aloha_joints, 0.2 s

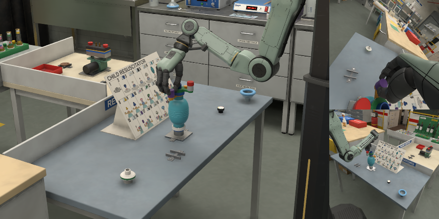R joints -15 8 108 35 -99 -59, 476 235 233, 0 0 -100, 8 100 0, 19, tips 20 39 148, 31 77 149, 8 76 149, -14 49 75. Torso joints 771. Base. Camera -982 1617 994, 68 -62 -39, -68 -73 -2
[-0.265, 0.145, 1.877, 0.614, -1.734, -1.032, 0.16, 0.020, 0.039, 0.148, 0.031, 0.077, 0.149, 0.008, 0.076, 0.149, -0.014, 0.049, 0.075, 0.771, 0.000, 0.000, 0.000]

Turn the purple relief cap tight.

[-0.288, 0.083, 1.954, 0.529, -1.630, -0.841, 0.03, 0.022, 0.054, 0.143, 0.029, 0.067, 0.146, 0.007, 0.068, 0.146, -0.014, 0.050, 0.072, 0.771, 0.000, 0.000, 0.000]
